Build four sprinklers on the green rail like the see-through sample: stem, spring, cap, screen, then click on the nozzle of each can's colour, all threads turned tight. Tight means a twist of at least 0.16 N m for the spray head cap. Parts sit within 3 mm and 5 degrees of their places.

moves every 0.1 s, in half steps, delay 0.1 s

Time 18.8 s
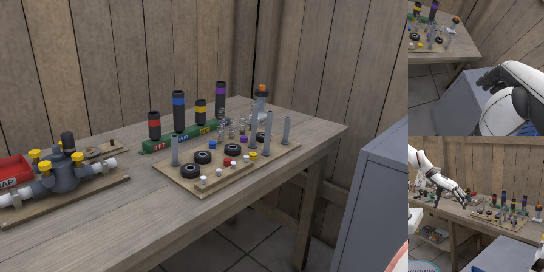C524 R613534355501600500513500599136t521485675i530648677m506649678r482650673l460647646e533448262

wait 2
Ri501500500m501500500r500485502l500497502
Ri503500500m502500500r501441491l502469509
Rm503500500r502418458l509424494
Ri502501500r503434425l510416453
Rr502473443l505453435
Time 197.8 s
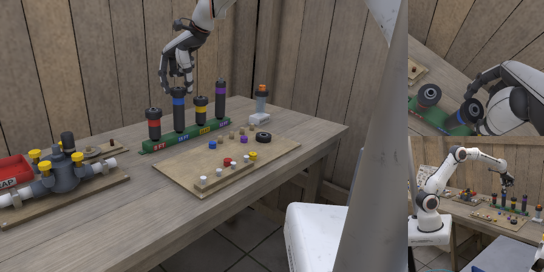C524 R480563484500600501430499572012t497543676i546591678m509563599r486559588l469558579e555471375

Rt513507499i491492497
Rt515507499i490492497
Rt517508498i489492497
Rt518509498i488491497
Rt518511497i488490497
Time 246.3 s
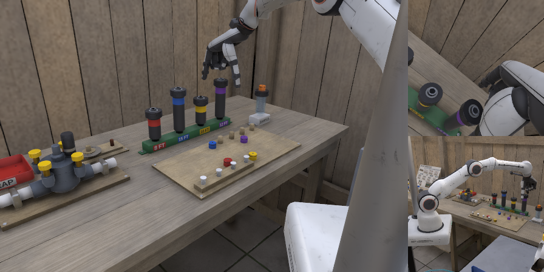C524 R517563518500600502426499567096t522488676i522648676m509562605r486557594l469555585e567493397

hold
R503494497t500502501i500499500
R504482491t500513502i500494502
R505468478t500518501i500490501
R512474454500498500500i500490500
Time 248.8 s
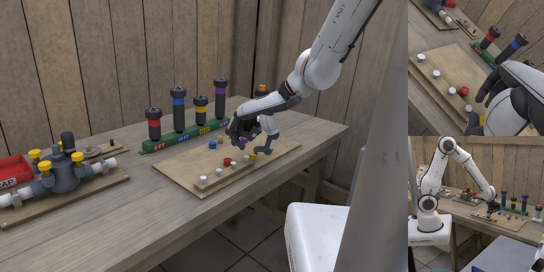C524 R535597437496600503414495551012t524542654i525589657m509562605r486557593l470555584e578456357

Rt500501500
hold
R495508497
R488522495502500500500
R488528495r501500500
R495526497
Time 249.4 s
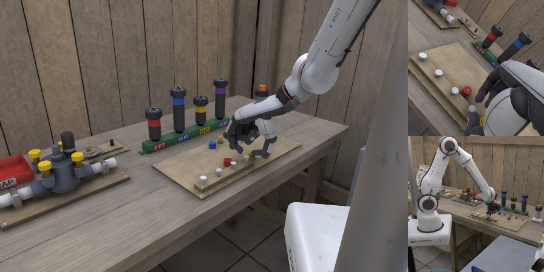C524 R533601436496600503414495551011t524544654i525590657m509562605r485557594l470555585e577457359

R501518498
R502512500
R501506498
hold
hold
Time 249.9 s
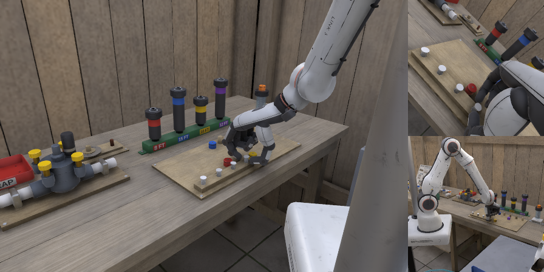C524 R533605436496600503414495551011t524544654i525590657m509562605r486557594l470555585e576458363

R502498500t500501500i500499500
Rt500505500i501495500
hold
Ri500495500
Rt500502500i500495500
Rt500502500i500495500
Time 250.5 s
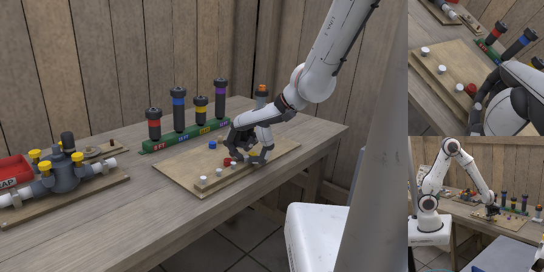C524 R533605436496600503414495551003t524548654i525584657m509562605r486557594l470555585e576459363

Rt500503500i501494499
Rt500504500i501494499
Rt500500499i500499499
Rt500502498i500498498m500500496r499500496l500501497
Rt501502498l501500496
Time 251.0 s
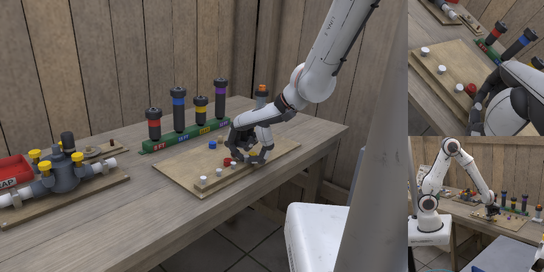C524 R533605436496600503414495551000t524550655i526580657m509562605r486557594l470555585e576458363

R500484500t501503499i501497499m500500495r500500496l501501496
R500464500m500500495r500500496l501501496
R492442516r500501496
R480426538500502500500i500497499m500500496r500501497l500501497
R469428561500506500500
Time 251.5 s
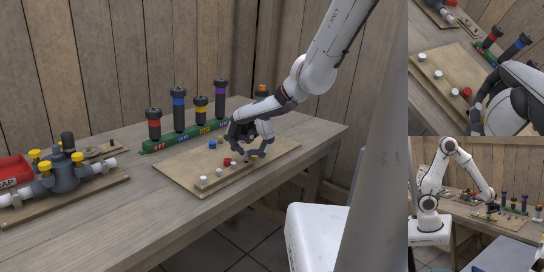C524 R532598438496600504414494551000t525550654i526579657m509562597r486557587l470557578e577456358

R462434575500510502500m500501498r500502498
R459446580500512502500
R457450586503514503500
R455456587505514503500
R455460589505514503500
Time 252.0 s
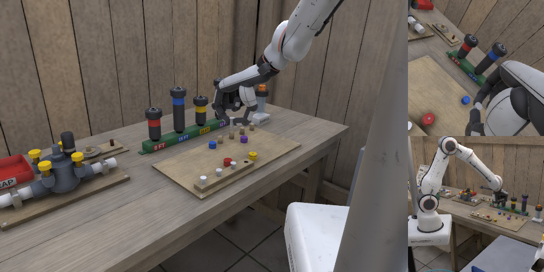C524 R521581460495600504420493560000t525550654i526579657m509563594r486559584l470557577e573458362

R453464589505514503500
R453468589505514503500
R454470591505514503500
R452472592505514503500
R454476585505512503500
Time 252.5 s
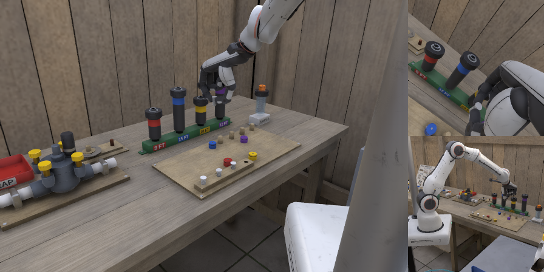C524 R508572485494600506428492569000t525550654i526579657m509563594r486559584l470557577e566467374

R460482573505512503500
R471490558
R481498540505504503500
R490502519
R497500505
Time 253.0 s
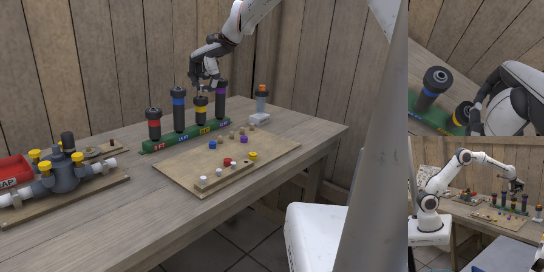C524 R499570501494600508433490574000t525550654i526579657m509563594r486559584l470557577e562475382

hold
R501498498
hold
R501500498502500500500
R501504498
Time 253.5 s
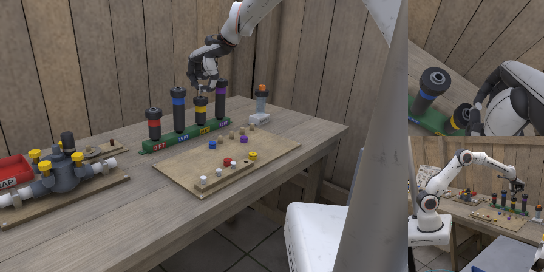C524 R499570502493599509434489574000t525550654i526579657m509563594r486559584l470557577e562476383

R501508498502500500500
R502510500502500500500
R502508500502500500500
R501508498
R501508496
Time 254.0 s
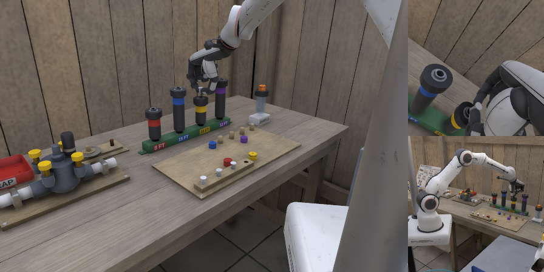C524 R499572502494599511433488574000t525550654i526579657m509563594r486559584l470557577e561476383

R501508498
R501506498
R501506498
R501504498
hold
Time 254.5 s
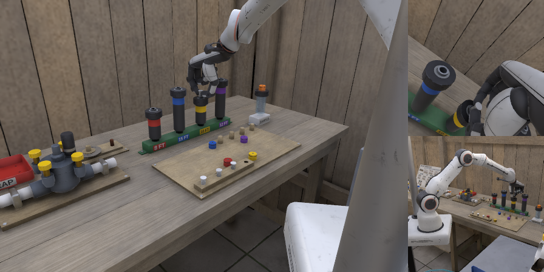C524 R499575502494599511433488574000t525550654i526579657m509563594r486559584l470557577e561477384

hold
R501500498i500498499
Rt500501500i500499500
Rt500499500i500501500
Rt500498500i500502500
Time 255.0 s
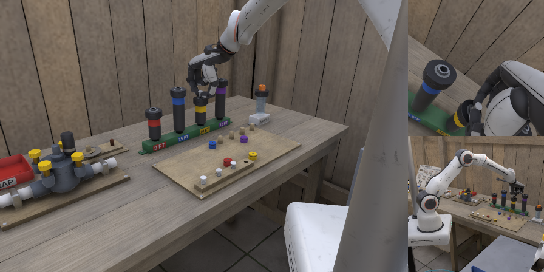C524 R499575502494599511433488574000t524550654i526579657m509563594r486559584l470557577e561477384

Rt500497500i500502500
Rt500496501i500502500
Rt500492501i499508499m500500503r500499502l500499502
Rt500491502r500498504
Rt500491502m499499508r500499507l500499502
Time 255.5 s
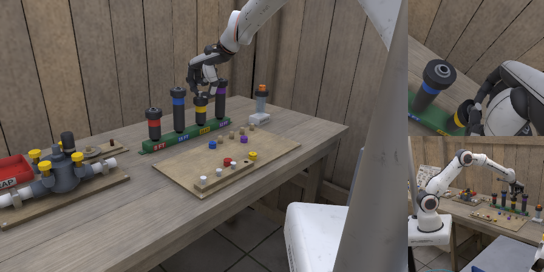C524 R499576502494599511433488574005t524546653i526584657m509563595r486559585l469557577e561477384

R501496498t500498501m499499507r500499506l500500502
R503484487t500503500m500500503r500500503l500500502
R507474470500498500500t500505499m500500503r499500502l501500502
R512474440500492498500l501500502
R517486416500486498500t500501500l500500502
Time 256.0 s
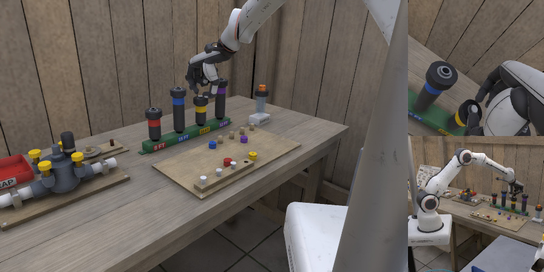C524 R499573499494599511433488573012t524542655i525590656m509562603r486557592l469556581e562474381

R518498401498482499500r500500501l500500503
R521506398496480499500
R521512396495480497500
R519516399495480497500l501499501
R519520397494480499500
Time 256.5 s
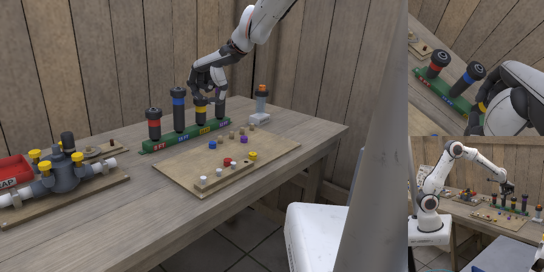C524 R504573475494599510423489562011t524543655i525590656m509561605r486557594l469556584e567462367

R521522398494480499500
R519524399495482497500
R519528399495480497500
R518530403496480499500
R520534403494480499500
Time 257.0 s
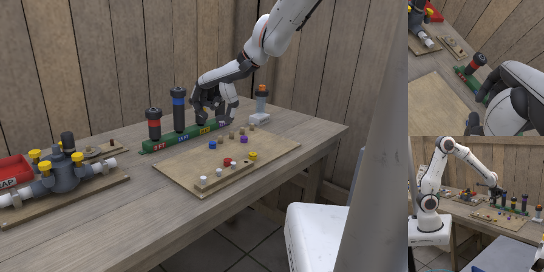C524 R508580448495600507413492548011t524543655i525590656m509561605r486557594l470555585e571455355

R519540405493482497500
R517544408495482497500
R514546421496486499500
R512546438496492501500
R509542459
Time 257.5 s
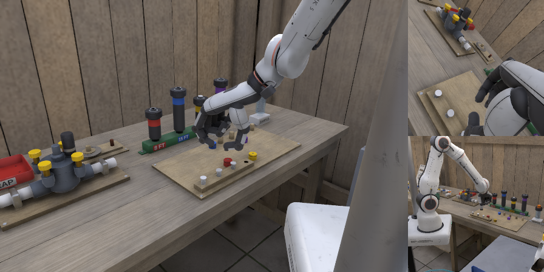C524 R513590424495600504406494534011t524543655i525590656m509561605r486557594l470555585e573453349

R506530480
R504516493
hold
hold
hold
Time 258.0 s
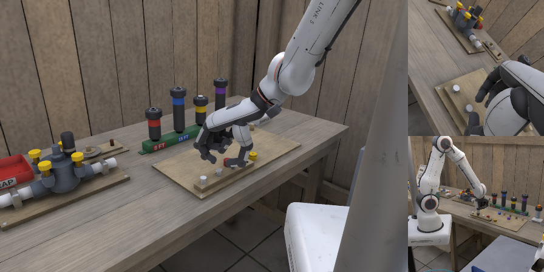C524 R514598418495600502406494533011t524543655i525590656m509561605r486557594l470555585e572454351

R495512495
R490526492501498498500
R492530494
R497524497
R501516498500500502500
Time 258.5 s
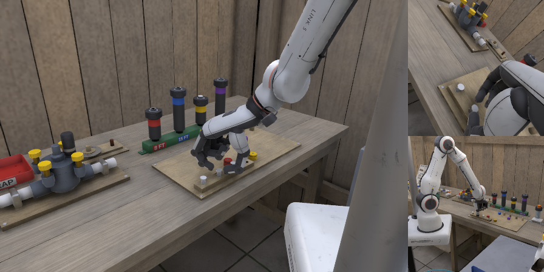C524 R512603417496600502405496532011t524543655i525590656m509561605r486557594l470555585e570455355

R502510500
R502504500
hold
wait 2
Rt500505500i500496501
hold
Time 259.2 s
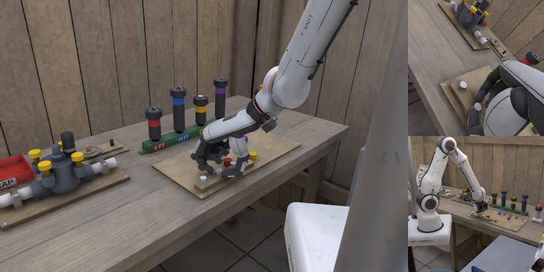C524 R512605417495600503405495532011t524543655i525590656m509561605r486557594l470555585e569457357

Rt500504500i500495500
Rt500503500i501494500
Ri501494500
Rt500503500i501494500
Rt500503500i501494500
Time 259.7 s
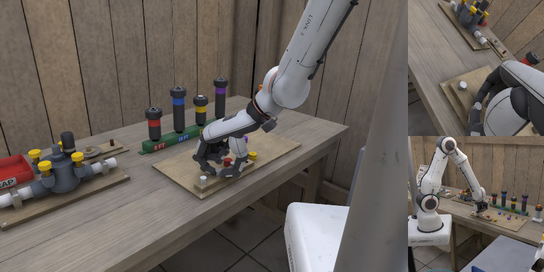C524 R512605417495600503405495532001t524549655i526582657m509561605r486557594l470555585e569457357

Rt500500499i500498499r500500499
Rt500502498i500497497m500500497r500500496l500501497
Rm500500495l501500496
R502488500t501504499i501496499r500500496l501501496
R500468500m500500495r500500496l501501496
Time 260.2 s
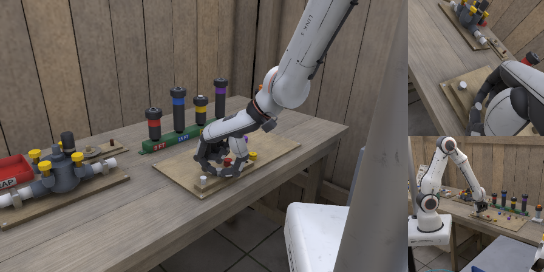C524 R512605417495600502405495532000t524550654i526579656m509562601r486557590l470556582e569456357

R492446510500502500500i500497499m500500496r500500496
R475428524500504500500t500503499m500500496r500501496l500501497
R459422543500506502500
R447428556500510502500m500501498r500502498l500501498
R440438561500512502500
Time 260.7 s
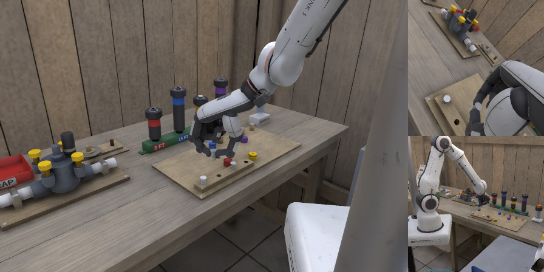C524 R507591422495600503406494535000t524550655i526579657m509562595r486558585l470557577e571453349

R437446564502514501500
R434450567503514503500
R434456567503514503500
R432460569503516503500
R430462570503516503500
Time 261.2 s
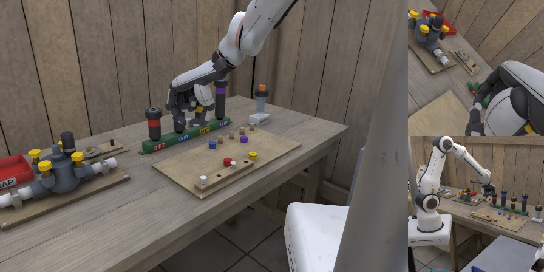C524 R489577440494600504411493546000t524550655i526579657m509563594r486559584l470558576e566456353

R429464572505516505500
R428470570505516505500
R430478568503516505500
R438488560503514503500
R453498546505510503500
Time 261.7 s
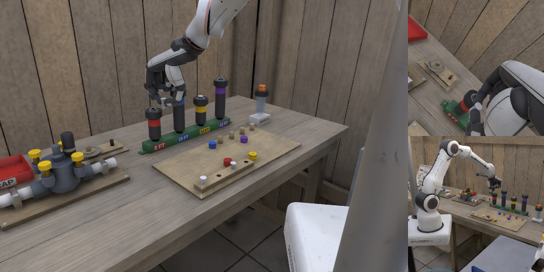C524 R468569462493600506420491559000t524550655i526579657m509563594r486559584l470558576e554465365

R468506530
R485510514
hold
hold
hold
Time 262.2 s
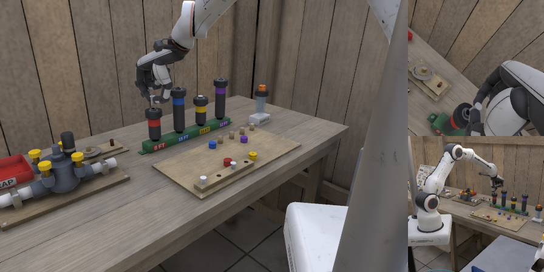C524 R462570468492599508422489561000t524550655i526579657m509563594r486559584l470558576e550469369

hold
R501500498
R502502500
R500506500
R500508500
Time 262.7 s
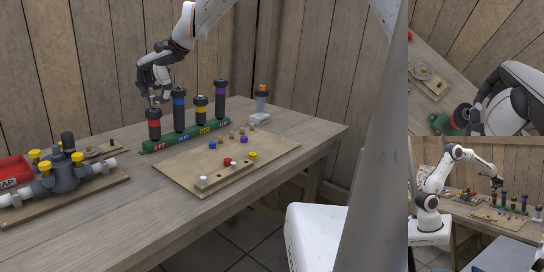C524 R462570468492599508422489561000t524550655i526579657m509563594r486559584l470558576e550469369

R501508498
R501506498
R501506498
R501508498
R501508498
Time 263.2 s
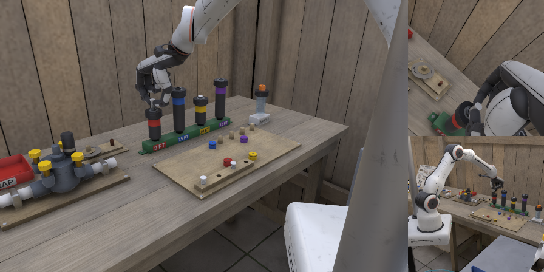C524 R462573468492599508422489561000t524550655i526579657m509563594r486559584l470558576e550470369

R503508497
R503508497
hold
hold
hold
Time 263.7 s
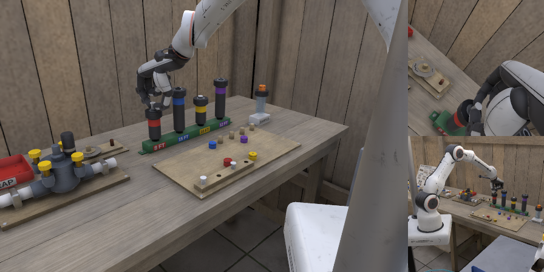C524 R462575468492599508422489561000t524550654i526579657m509563594r486559584l470558576e549470370

R501500498i500498499
Rt500501500i500499500
Rt500499500i500501500
Rt500498500i500501500
Rt500497500i500502500
R501500498t500497500i500502499
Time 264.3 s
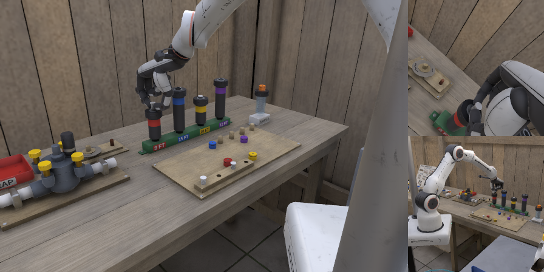C524 R462575468492599508422489561001t524549654i526581657m509563594r486559584l470558576e549470370

Rt500493501i499507500m500500502r500500502l500499501
Rt500491502i499508500m500500503r500498504l500499502
Rt500491502i499506500m500502505r500498507l500499502
R503496497t500496500m500501505r500499506l500500502
R512484491t500503499r500500503l500500502
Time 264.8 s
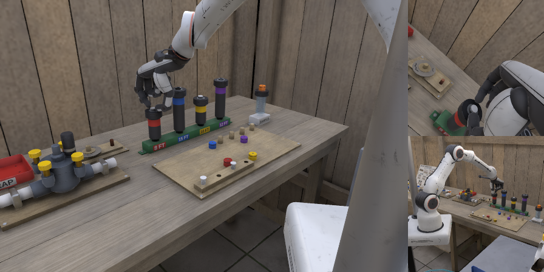C524 R462576468492599508422489561014t524540655i525589657m509563598r486557589l469557578e549470370

R527474483m500500503r500500503l500500502
R550474468500496500500m500500503l500500502
R573486452500490498500l501500502
R584500445498486499500m500499502l501500502
R588510444495486497500l500500502
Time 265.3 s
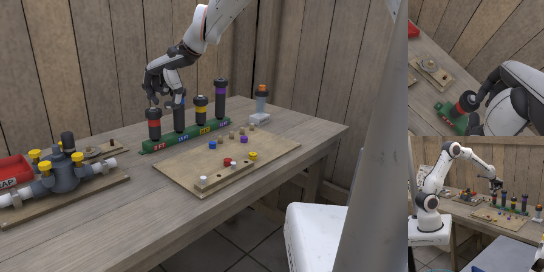C524 R474572460492599509419489558012t524543654i525590657m509563603r486557594l469557581e559461362

R587518442495486497500m500499502l500500502
R587522441497486497500l500499502
R587526442497486497500l501499501
R586530445495488497500l501499501
R584534445495488497500
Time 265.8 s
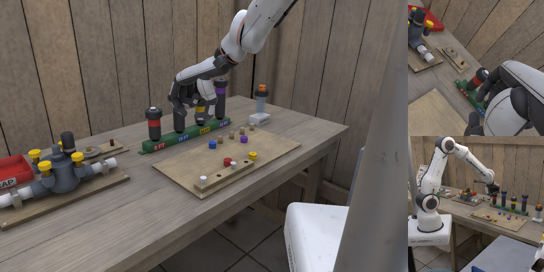C524 R495577447493600507413490548011t524543654i525590657m509562605r486557594l469556584e567456355

R582538446495486497500
R580542446495488497500
R576546449495488497500
R566550458497490497500
R554550467497494497500
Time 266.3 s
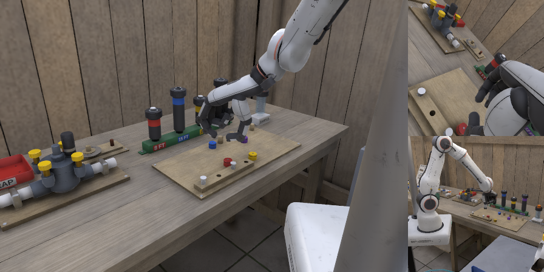C524 R516587433494600504408493539011t524543654i525590657m509562605r486557594l470555585e574454351

R534544478
R516532488
R507518494
hold
hold
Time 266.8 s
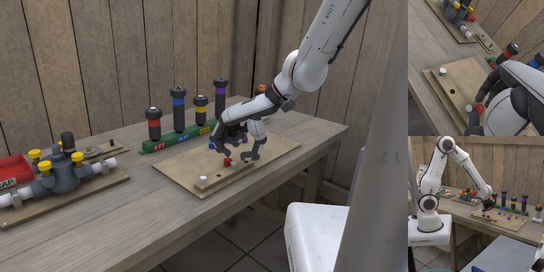C524 R524598428495600503407494536011t524543654i525590657m509562605r486557594l470555585e575455356

hold
R495512495
R488526491
R490530492
R497522497
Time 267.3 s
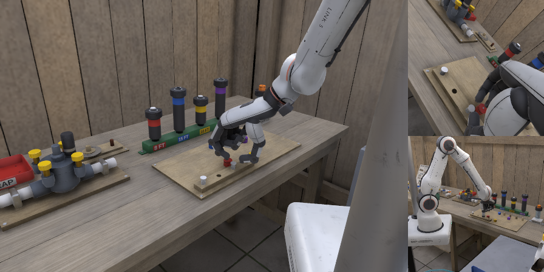C524 R523601427495600502407495536011t524543654i525590657m509562605r486557594l470555585e574456358

R502516500
R502510500
R501504498
hold
hold
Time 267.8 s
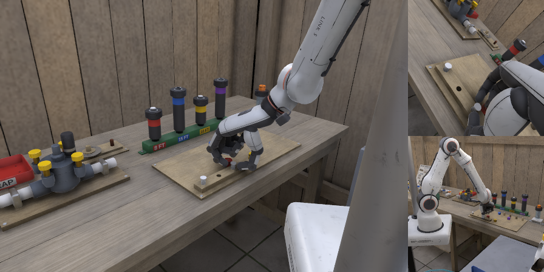C524 R522605427495600502407495536011t524543654i525590657m509562605r486557594l470555585e573458361

R502498500
Rt500502500i500496499
Rt500505500i500494499
Ri501495500
Ri500495500
Rt500502500i500495500
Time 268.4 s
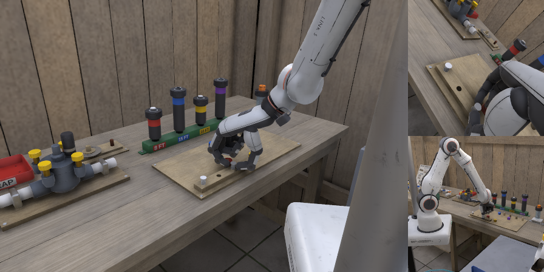C524 R522605427495600503407495536004t524548654i525585657m509562605r486557594l470555585e573458361

Rt500502500i500495500
Rt500503500i501495500
Rt500504500i501495500
Rt500501499i500498498m499500499r500500499
Rt501502498i500498497m500500496r500500496l500501497
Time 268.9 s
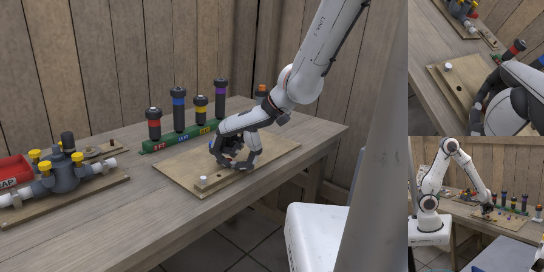C524 R522605427495600503407495536000t524550655i526580658m509562605r486557594l470555585e573458361

R501496498i500498498m500499495l501500496
R502480500t501504499i501497499m500500495r500500496l501501496
R501458506m500500495r500500496l500501496
R500436527
R497424550500502500500i500496499m500500496r499501497l500501497
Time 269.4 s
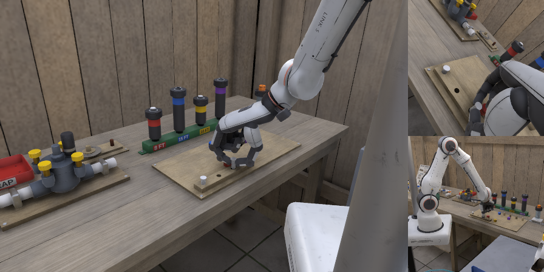C524 R522601427495600503407495536000t525551654i526579657m509562599r486557588l470557579e574456358

R498424570500506500500
R498432581500510500500m500501498r500502498
R496438589500512502500
R496446589502512501500
R497448591502512501500
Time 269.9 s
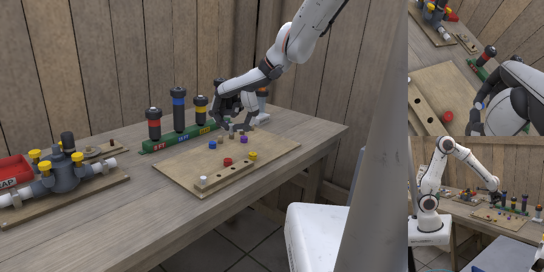C524 R521582446495600503410494542000t525550654i526579657m509563594r486559585l470558576e575456357

R495450592503512503500
R496452596503512503500
R495456594504512501500
R496456596504514501500
R496458597505514503500
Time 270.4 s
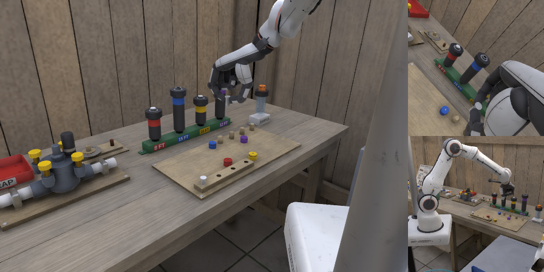C524 R520570472494600504415493552000t525550654i526579657m509563594r486559585l470558576e574461367

R496462597505512503500
R496464597504512501500
R497464599505514503500
R496468597505514503500
R496478589505512503500
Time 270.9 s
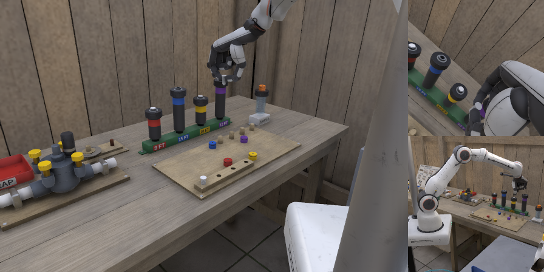C524 R519559499493600506422491562000t525550654i526579657m509563594r486559585l470558576e571472381

R494486579504510501500
R497498556504506501500
R498504533
R499506515
hold
